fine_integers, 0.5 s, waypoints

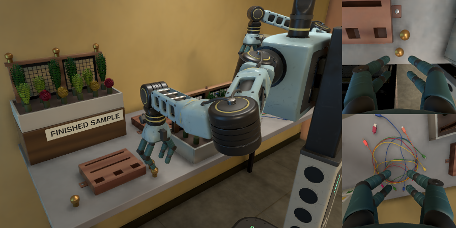R 362 -318 249, -1 1 -100, 42 91 0, 30, tips 19 -23 131, 19 23 131, -19 23 131, -19 -24 131. L 266 420 75, -1 0 -100, -20 -98 0, 37, tips 19 26 132, 19 -26 131, -19 -26 131, -19 26 131. Base. Camera -248 900 552, 62 -66 -41, -73 -69 0
36232,-31840,24911,-6691,-30627,-63,3030,1879,-2323,13067,1857,2327,13101,-1857,2303,13096,-1857,-2395,13150,26575,42044,7487,31232,-3154,-81,3658,1906,2636,13150,1857,-2642,13123,-1857,-2609,13100,-1857,2565,13081,0,0,0

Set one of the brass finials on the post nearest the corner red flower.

36238,-31846,24916,-6690,-30624,-86,2996,1879,-2327,13063,1857,2294,13099,-1857,2316,13092,-1857,-2378,13133,26584,41937,2615,31254,-3019,81,3672,1906,2634,13154,1857,-2676,13080,-1857,-2648,13152,-1857,2633,13110,5,14,-3
